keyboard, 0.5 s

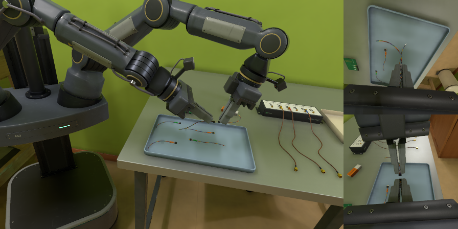R 126 321 518, 83 56 0, 0 0 -100, 4. L 175 322 519, -31 95 0, 0 0 -100, 4. Camera 416, 4 53 85, 100 -8 0

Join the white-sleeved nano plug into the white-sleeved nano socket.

R> d5 r1 w1 x4 L> x4
